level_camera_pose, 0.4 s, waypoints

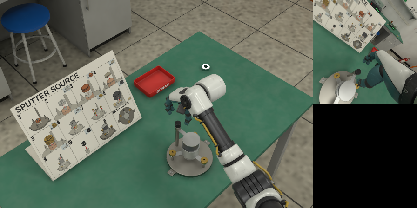R 69 980 836, 0 100 0, -69 0 72, 59, tips 15 9 124, 24 81 125, 6 85 125, -10 40 67, -22 39 60. Base. Camera 1166, -1 74 67, 100 1 0
R517745459500600500431500572059t500500500i500500500m500500500r500500500l500500500 B500500500

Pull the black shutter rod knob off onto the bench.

R517747459500600500431500572034t500513500i500489500m500488500
